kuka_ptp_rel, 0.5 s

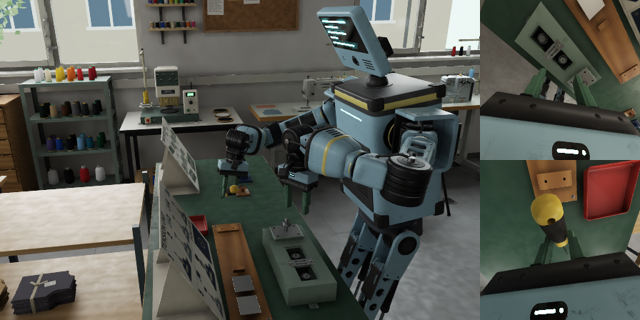R joints 69 24 -60 90 -126 97 138, 522 -128 971, 18 4 -98, 98 9 19, 28. L joints 99 59 -83 120 94 -96 -86, 377 266 1084, -1 0 -100, 53 -85 0, 54. Torso joints 512. Base. Camera 711 1286 1619, -15 -93 -34, -99 17 -2

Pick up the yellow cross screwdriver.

R: PTP_REL {A1 -10.61, A2 -0.97, A3 10.49, A4 19.01, A5 0.66, A6 -8.19, A7 24.86}
R: GRIP(17.0)
L: PTP_REL {A1 6.69, A2 -17.55, A3 2.22, A4 -11.15, A5 5.38, A6 -4.91, A7 25.05}
